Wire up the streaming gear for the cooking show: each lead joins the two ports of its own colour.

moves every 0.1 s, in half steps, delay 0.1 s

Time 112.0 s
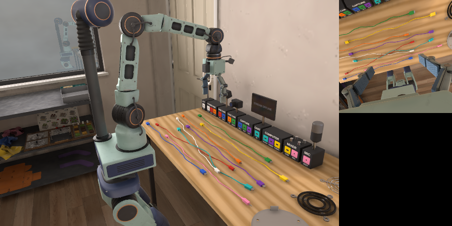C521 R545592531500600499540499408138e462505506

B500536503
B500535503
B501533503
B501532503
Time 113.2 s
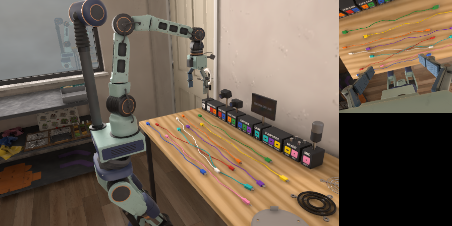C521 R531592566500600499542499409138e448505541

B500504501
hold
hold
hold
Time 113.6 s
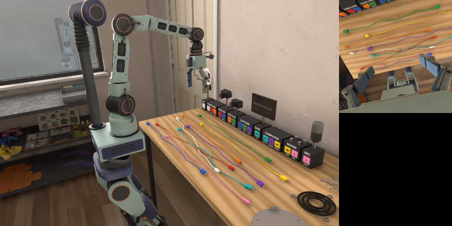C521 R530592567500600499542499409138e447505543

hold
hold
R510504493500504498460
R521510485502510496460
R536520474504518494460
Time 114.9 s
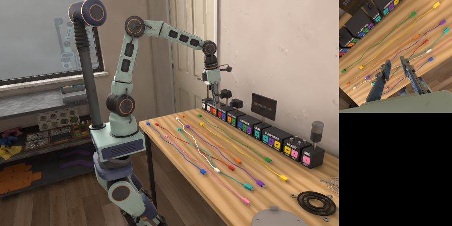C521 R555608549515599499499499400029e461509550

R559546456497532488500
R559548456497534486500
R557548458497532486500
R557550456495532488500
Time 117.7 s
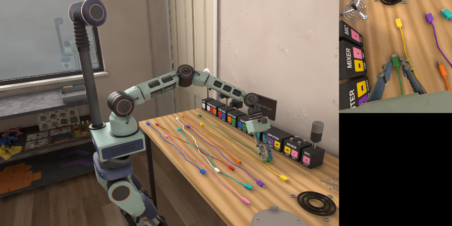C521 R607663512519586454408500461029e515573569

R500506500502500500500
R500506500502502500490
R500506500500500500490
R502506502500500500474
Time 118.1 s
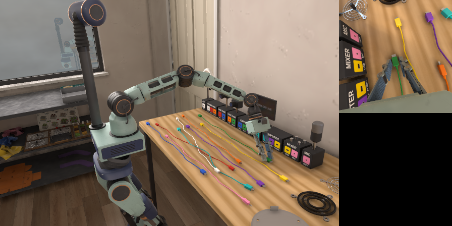C521 R607663512519587454407500462022e516573569

R502504502
hold
hold
hold
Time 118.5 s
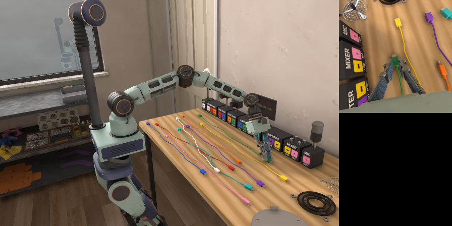C521 R607664512519587454407500462018e516574569

hold
R500494504500496500500
R499480508500492500500
R493462514500486500500
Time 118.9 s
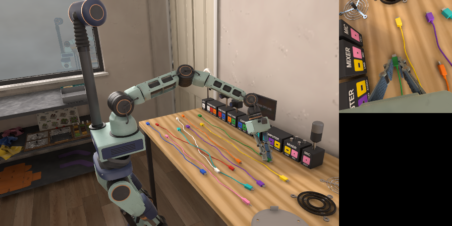C521 R607663513520587454408500460018e515573570

R489452523500478500500
R484454533500470500500
R483462541500466500500
R481468543500464500500
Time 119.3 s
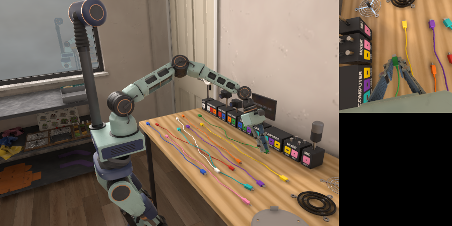C521 R604653519529586459417500444018e510561573

R481472545500466502500
R479476549500464500500
R479480551500464500500
R479484553500464500500
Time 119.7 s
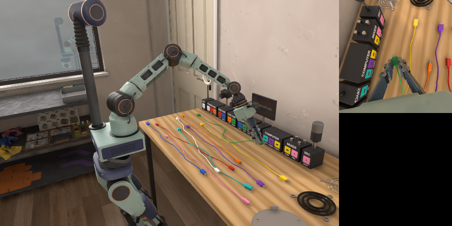C521 R600648529539586468436500423018e501546574

R479486553500466502500
R479488553500464502500
R479490555502464500500
R479494555502464500500
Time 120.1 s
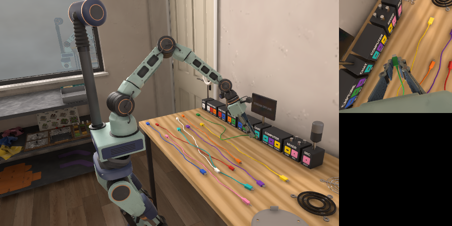C521 R595645541546586479459500409018e493535570

R481496555500464500500
R483498555500466500500
R483500555502466500500
R484504557502464500500
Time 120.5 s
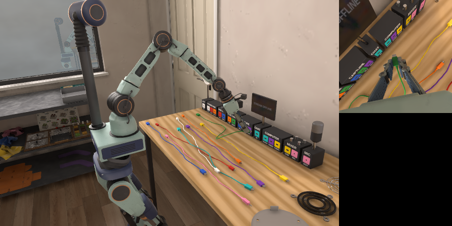C521 R591644553550586492485500401018e489528564

R486506557500464500500
R490508557500464500500
R490512557502464500500
R493516555502464500500
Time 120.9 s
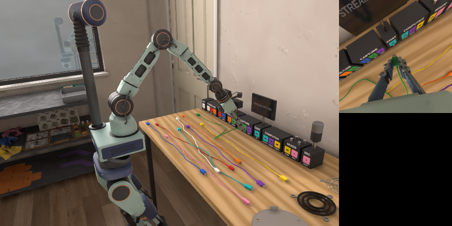C521 R588646566550586506513500401018e489525555

R497520554500464500500
R505526552500470500500
R511532545502478500500
R516532537502486500500
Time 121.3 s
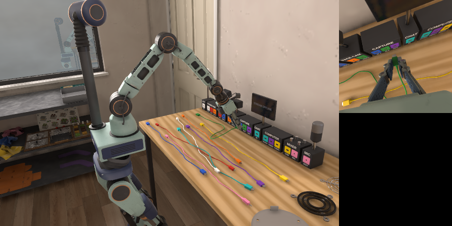C521 R587651577547586518536500407018e494527548

R518530529502494500500
R513522519
R507514510
R502506502500500500500
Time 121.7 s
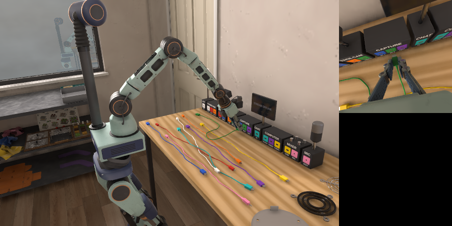C521 R591657583546586521541501409018e500533548

hold
hold
hold
R502500504498498500500
R505498510
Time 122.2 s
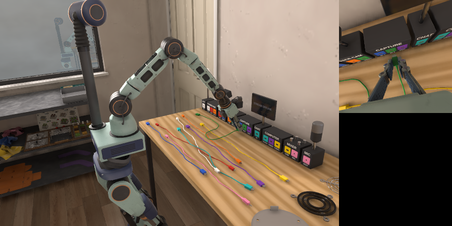C521 R591657583546586521541500409018e500534548

R507498510
R509500509498500498500
R510500507
R510500505
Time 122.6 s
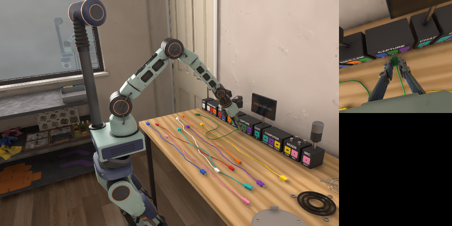C521 R592657586546586520542499409018e501535551

R510500503
R510500505
R510500505
R514498507
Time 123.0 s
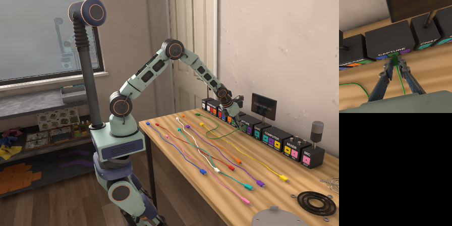C521 R594657586546587520541499409018e501536552

R516500507
hold
hold
R519500511
R523500513
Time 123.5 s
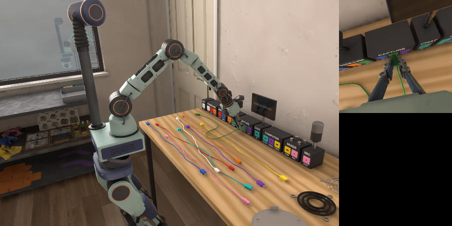C521 R594657586545587519541499409018e502536553

R527500514
R529500514
hold
hold
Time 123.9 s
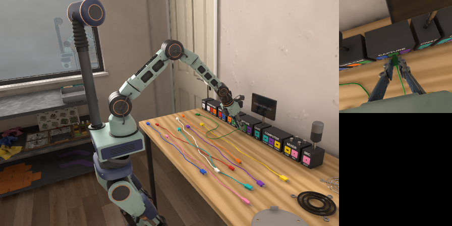C521 R594657586544588519541499409018e502537554

R523500511
R515500509
R510500507
R508500505
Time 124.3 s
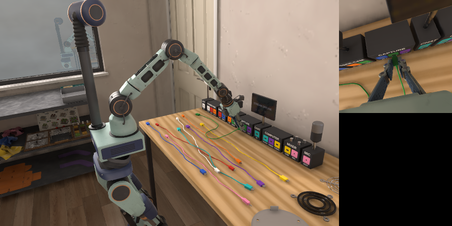C521 R594657586545587519541499409018e501536553

hold
hold
R502498502
R494498500
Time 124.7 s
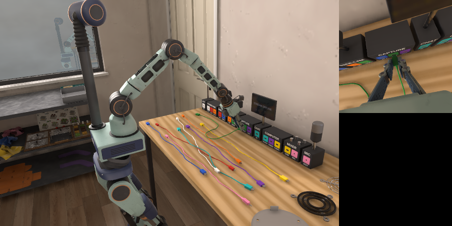C521 R594657586546587519541499409018e501536553

R488502495
R484500493
hold
R498500498
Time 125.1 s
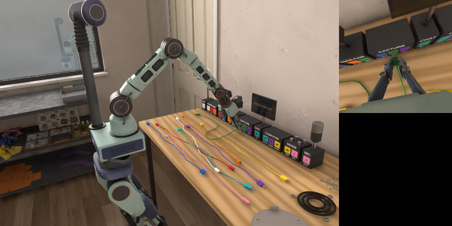C521 R592657585547586520541499409018e500534551

hold
hold
R506500502502500502500
R512500505
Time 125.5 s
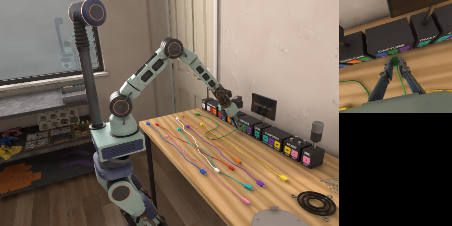C521 R592657585547586520542499409018e500534551

R512500505
R510500505
R512500505
R514502505
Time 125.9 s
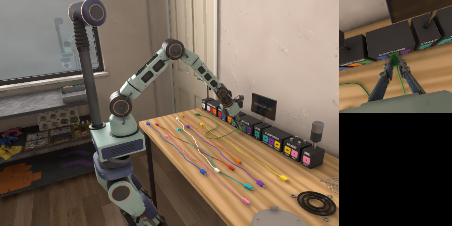C521 R594657586546586521542500409018e502536551

hold
hold
R516502507
R523502509
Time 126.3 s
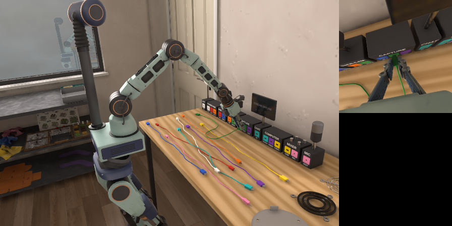C521 R594657586545587521542500409018e502536552

R525502510
R527502510
hold
hold
